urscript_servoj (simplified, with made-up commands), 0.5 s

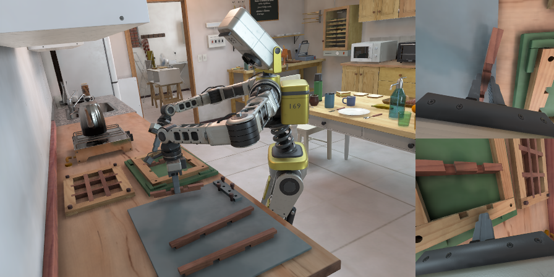R joints 77 15 -85 64 89 -52 -89, 594 29 52, 27 52 -81, 64 53 55, 0. L joints 69 84 -78 110 -95 83 50, 362 406 44, 0 0 -100, 40 -92 0, 16. Torso joints 452. Base. Camera 4 1318 544, 23 -92 -32, -97 -21 -10
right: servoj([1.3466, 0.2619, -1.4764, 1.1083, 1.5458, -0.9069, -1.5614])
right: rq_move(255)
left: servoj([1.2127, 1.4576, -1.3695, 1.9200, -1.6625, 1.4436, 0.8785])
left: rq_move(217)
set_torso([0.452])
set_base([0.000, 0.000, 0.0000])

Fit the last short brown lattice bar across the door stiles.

right: servoj([1.3126, 0.2304, -1.4925, 1.0409, 1.5579, -0.9194, -1.5980])
right: rq_move(254)
left: servoj([1.3498, 1.3089, -1.3237, 1.9307, -1.6109, 1.6317, 1.0960])
left: rq_move(254)
